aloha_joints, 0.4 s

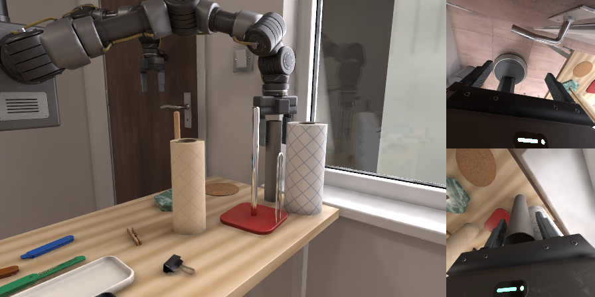R joints 115 25 121 65 60 37 112, 508 -652 171, 0 0 -100, 90 -44 0, 61. L joints 124 -13 -108 62 -84 41 162, 532 -49 316, 0 0 -100, 0 -100 0, 110. Torso joints 683. Camera -158 -1075 302, 72 66 -19, 68 -74 0
[2.162, -0.233, -1.886, 1.086, -1.460, 0.716, 2.835, 1.00, 2.009, 0.431, 2.111, 1.141, 1.043, 0.649, 1.959, 0.55, 0.683]

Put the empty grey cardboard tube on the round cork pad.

[2.162, -0.234, -1.887, 1.085, -1.460, 0.717, 2.834, 1.00, 2.008, 0.433, 2.113, 1.137, 1.042, 0.651, 1.961, 0.50, 0.683]
